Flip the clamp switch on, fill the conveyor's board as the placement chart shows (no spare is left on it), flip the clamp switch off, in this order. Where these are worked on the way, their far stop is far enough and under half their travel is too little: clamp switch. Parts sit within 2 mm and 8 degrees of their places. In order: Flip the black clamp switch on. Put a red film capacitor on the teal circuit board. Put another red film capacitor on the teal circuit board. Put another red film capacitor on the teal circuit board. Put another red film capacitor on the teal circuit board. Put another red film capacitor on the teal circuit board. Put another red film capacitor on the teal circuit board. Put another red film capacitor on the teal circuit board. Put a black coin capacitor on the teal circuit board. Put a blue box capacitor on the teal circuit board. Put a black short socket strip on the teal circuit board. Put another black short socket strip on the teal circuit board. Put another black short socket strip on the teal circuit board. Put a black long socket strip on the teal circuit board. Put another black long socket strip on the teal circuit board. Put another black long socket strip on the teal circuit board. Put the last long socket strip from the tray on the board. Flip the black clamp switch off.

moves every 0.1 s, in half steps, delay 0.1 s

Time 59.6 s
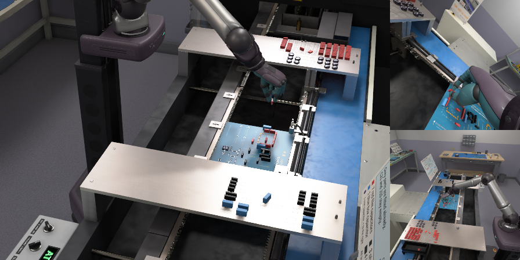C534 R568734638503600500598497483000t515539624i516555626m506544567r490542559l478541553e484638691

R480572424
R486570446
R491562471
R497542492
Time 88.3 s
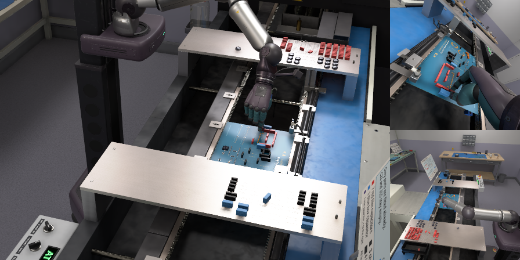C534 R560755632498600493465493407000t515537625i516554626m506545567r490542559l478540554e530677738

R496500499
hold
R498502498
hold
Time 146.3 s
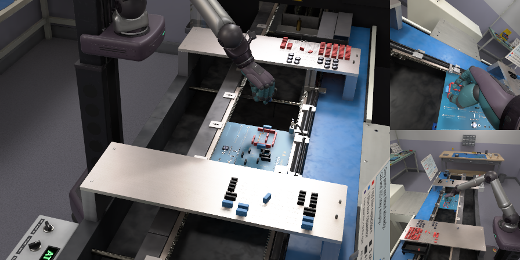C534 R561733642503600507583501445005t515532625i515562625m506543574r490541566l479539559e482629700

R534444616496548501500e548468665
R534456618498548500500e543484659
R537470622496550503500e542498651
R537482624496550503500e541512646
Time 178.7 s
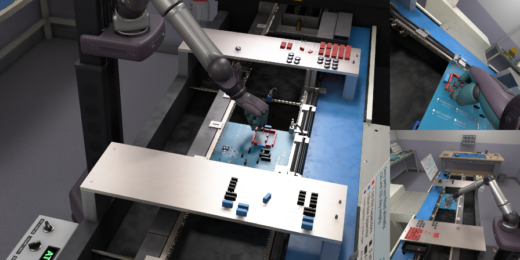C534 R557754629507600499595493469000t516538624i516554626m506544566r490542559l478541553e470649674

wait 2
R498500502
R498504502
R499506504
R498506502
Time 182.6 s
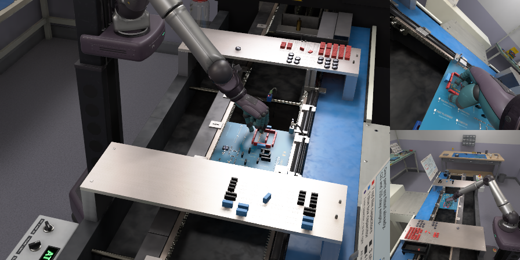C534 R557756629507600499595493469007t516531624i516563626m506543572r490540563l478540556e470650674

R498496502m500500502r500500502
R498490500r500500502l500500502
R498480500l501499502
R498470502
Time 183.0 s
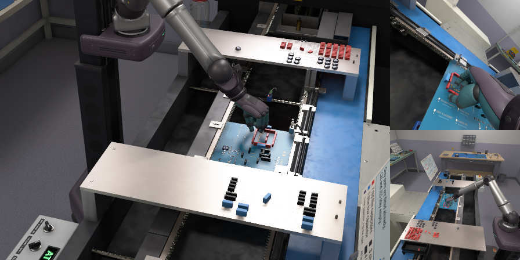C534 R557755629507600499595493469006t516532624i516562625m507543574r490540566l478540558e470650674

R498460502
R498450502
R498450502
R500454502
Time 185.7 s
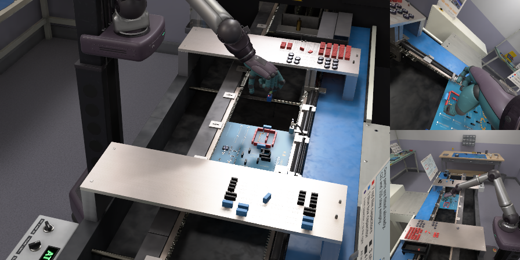C534 R565726648506600499595494470039t515504624i517573608m507543574r490540566l479540559e474627697

R548466612t500511484i500495500
R548476614500498502500t500509489
R548484616500498502500t501509496i500498500
R549492618t501508499
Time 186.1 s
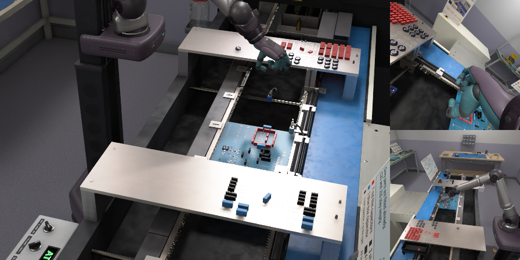C534 R572721665505600499595495470023t516517607i517567608m507543574r490540566l479540559e478623707

R548496616500498502500t500503499i501495498m500500499r500501499
R548498616t500501500i500499500m499500500r500501500
R548498616498498502500t501503500i500501500
R549498618i500502501
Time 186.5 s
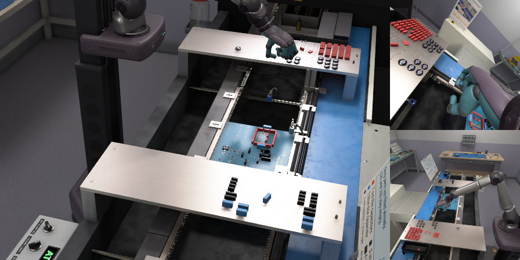C534 R581721685504600500596496471015t516524606i518564607m506543574r490540565l479540559e484621720

R549498618t501505498i501495498m500500498r500500499l500500499
R548502616500498500500t500501500i500501500m501500500r500499500l500499500
R545508610
R539524593i499503501m500500501r500500501l500500501
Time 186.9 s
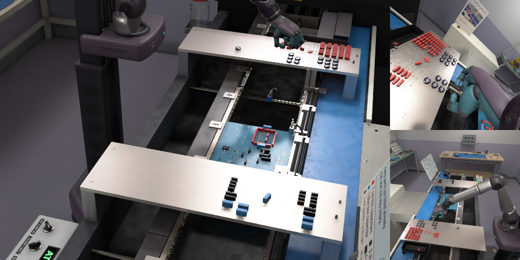C534 R590721706503600499596497472010t518528605i518563607m506543573r490540565l479539559e490621734

R529538570
R516546540
R505544517500500500500
R498528502
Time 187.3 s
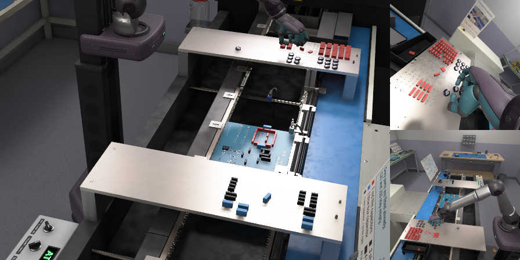C534 R595726720503600499596497473012t517527606i517567608m506543574r490540566l479539560e496625743

hold
hold
hold
hold
hold
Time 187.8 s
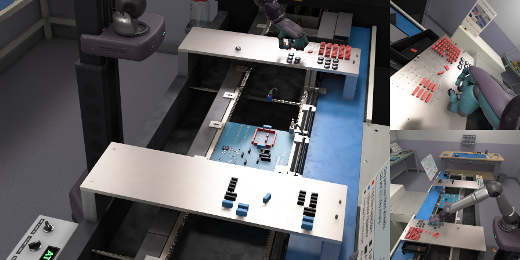C534 R596730720503600499596497473012t517527606i517567608m506543574r490540566l479539560e498626743

R497500496
R495500495
hold
hold
hold
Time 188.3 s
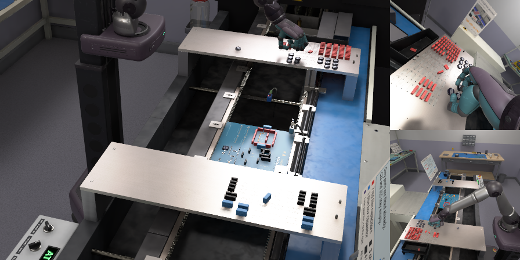C534 R595730720503600499596497473012t517527606i517567608m506543574r490540566l479539560e498626742

R498506498
R496516499
R495522497
R496522499
R498518498
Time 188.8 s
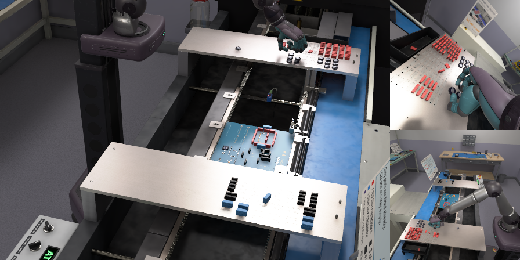C534 R595733720503600499596497473012t517527606i517567608m506543574r490540566l479539560e499627742

R498514498
R498510498
R498506498
hold
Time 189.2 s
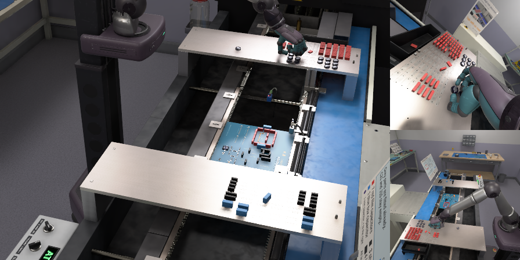C534 R595736719503600499596497473013t517527606i517567608m506543574r490540566l479539560e501628742

hold
Rt500505500i500495500
hold
hold
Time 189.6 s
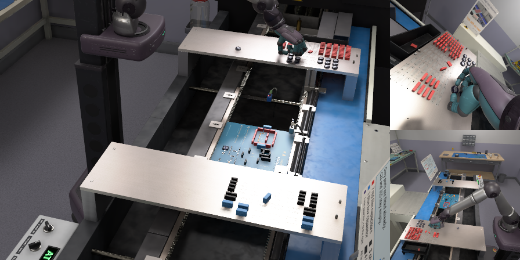C534 R595736720503600499596497473009t517529606i518564607m506543574r490540566l479539560e501628742

Rt500498500i500499500
Rt500500499i500498499m500500499r500500498l500500499
R496504499t501501499i501497498m500500497r500500497l501500497
R496498499t501503500m500500497
R496490499i500497499m500500497r500500497l501500497
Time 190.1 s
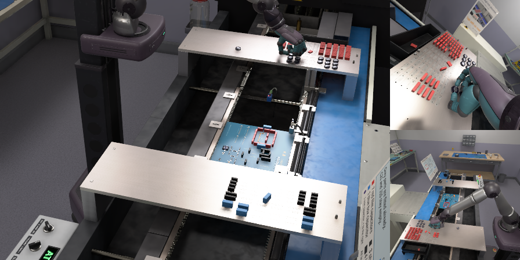C534 R595736719503600499596497473007t518531605i518563607m506543571r491540564l479539557e501628742

R496482499t500502500m500500497r500500497
R498476498t500503499i500496500m500500497l500500498
R496470503m500500497r500500497l500500498
R493462505
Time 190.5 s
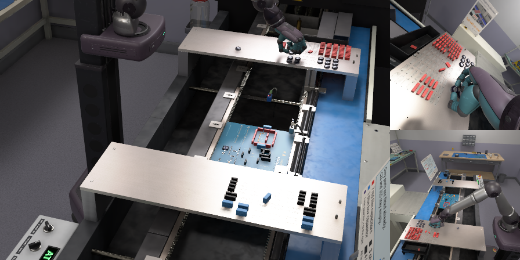C534 R595733719503600499596497473007t518531606i518562608m506543568r491540561l479539555e500627742

R488460512500492500500t500503499m500500497l500501498
R483466519500478500500i501496498m500501498r499501498
R479478523500466502500
R475484524500458502500
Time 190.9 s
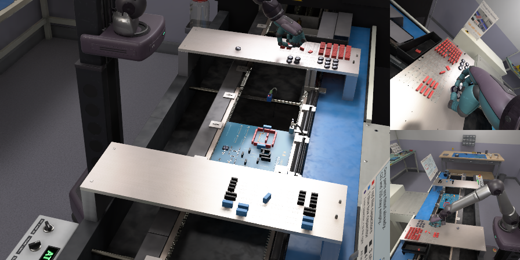C534 R593727722503600499598497480007t518531606i518562608m506544565r490540558l479540553e495624741

R476486526502456500500m500501499r500502499l500501499
R476484528502456500500
R476486528502456500500
R476488530500456500500
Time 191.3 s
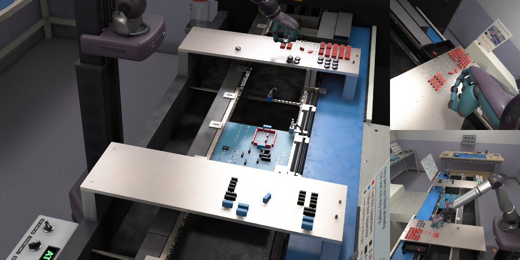C534 R589725727502600500600498506008t518531606i518562608m506545564r490542557l478541552e490622728

R476490528500456500500e481508442
R476490530502456500500e484510446
R476488528502456500500
R476488528502458500500
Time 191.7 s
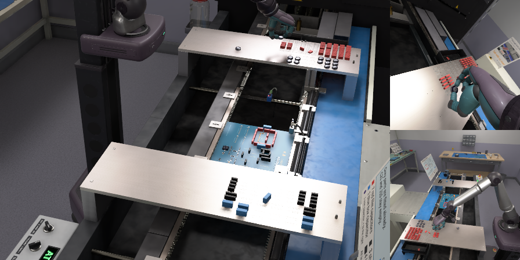C534 R586724732502600500595498532008t518531606i518562608m506545564r490542557l478541552e486623718

R481490521502466500500
R488494512
hold
hold
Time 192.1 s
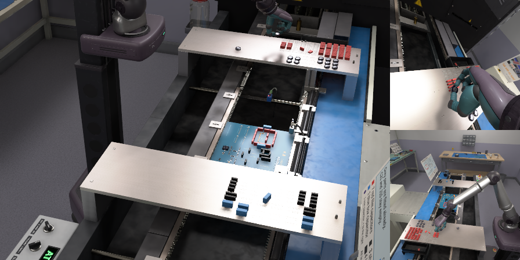C534 R583722735502600501587497548008t518531606i518562608m506545564r490542557l478541552e484625711

hold
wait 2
B498496500
B494485500
B488470500
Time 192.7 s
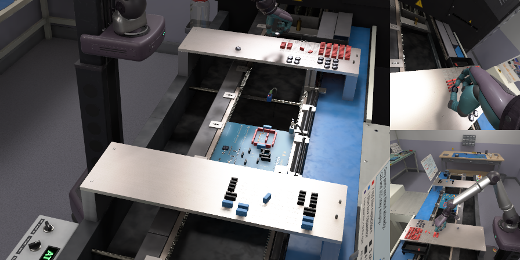C534 R582722735502600501587498548008t518531606i518562608m506545564r490542557l478541552e483625709

B482457500
B479451499
B480453499
B484461500
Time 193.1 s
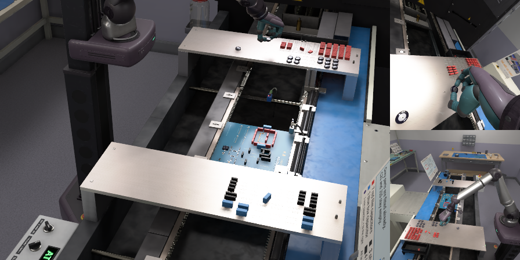C534 R571722721502600501588497548007t518531606i518562608m506545564r490542557l478541552e473625696

B489473500
B495488500
B500492500
B501483500
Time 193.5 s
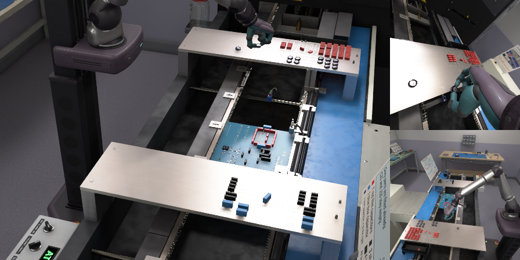C534 R563722710502600502588497548007t518531606i518562608m506545564r490542557l478541552e465625686

B501468500
R492496489500500498500 B500455500
B500445500
B499439500
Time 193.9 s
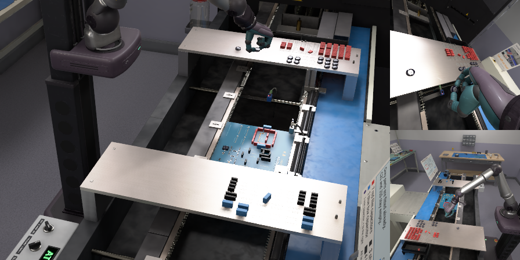C534 R561722699502600501588498548007t518531606i518562608m506545564r490542557l478541552e462625674

B500437500
B500439500
B500443500
B500450499
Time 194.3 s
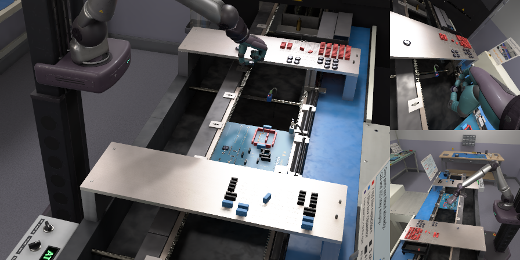C534 R553722673503600501587497548007t518531606i518562608m506545564r490542557l478541552e454625649

B500460499
Rt499504498i500496499 B500472500
B500485501
B500494500
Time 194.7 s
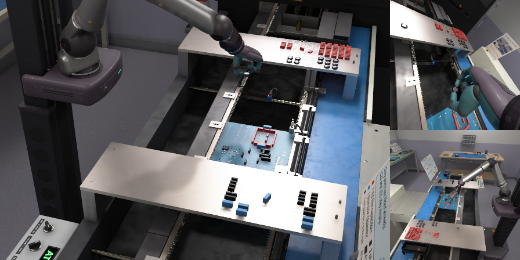C534 R548722655503600501588497548007t518531606i518562608m506545564r490542557l478541552e449625632

B501492500
B503482500
B504470500
B505461499
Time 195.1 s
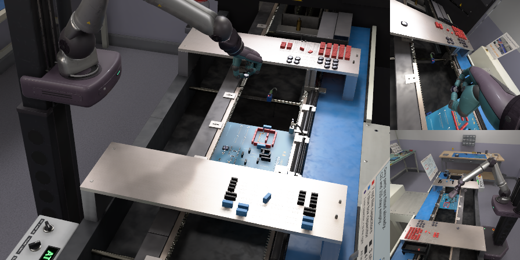C534 R548722653503600500587497548007t517531606i518562608m506545564r490542557l478541552e449625627

B506453499
B507446500
B508441500
B509437499
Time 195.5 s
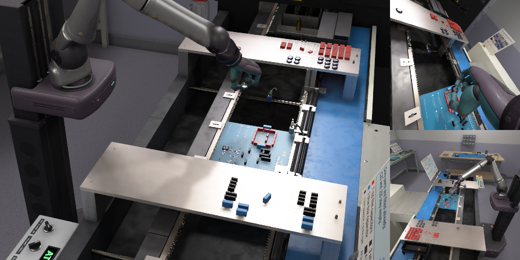C534 R544722629503600501588497548007t517531606i518562608m506545564r490542557l478541552e445625601

B509434499
B509431500
B510431500
B510432499
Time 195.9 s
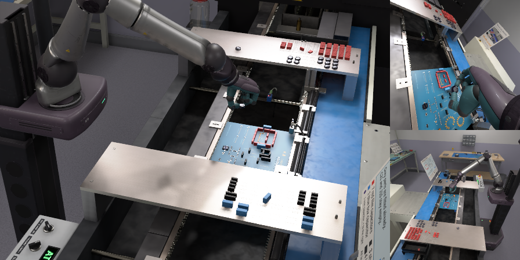C534 R540722600503600501588497548007t517531606i518562608m506545564r490542557l478541552e441625572

B509435499
B508438500
B508443500
B507450499
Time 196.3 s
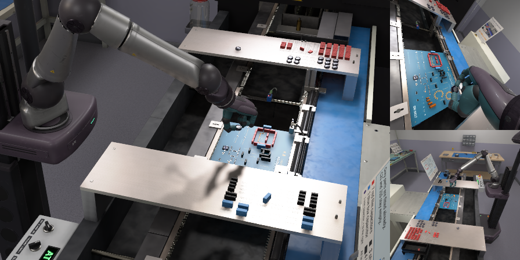C534 R536722575503600501588497548007t517531606i518562608m506545564r490542557l478541552e437625551

B506457499
B504465500
B503475500
B502485500
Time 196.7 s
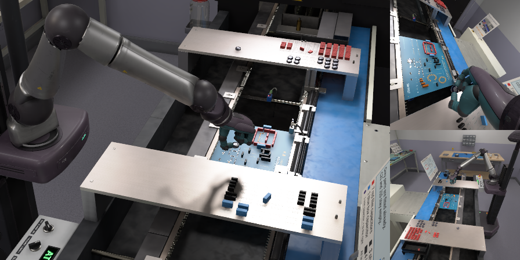C534 R533722555503600501588497548007t517531606i518562608m506545564r490542557l478541552e435625532

B501494500
hold
hold
hold
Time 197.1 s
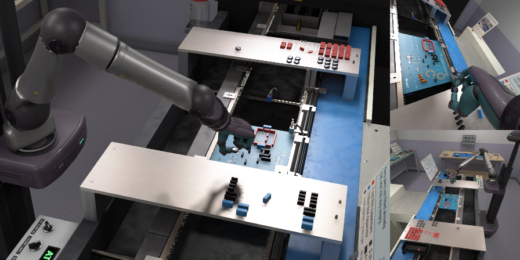C534 R533722552503600501588497548007t517531606i518562608m506545564r490542557l478541552e434625528

hold
R492510513500498500500
R488522530500494500500
R483532545498480500500
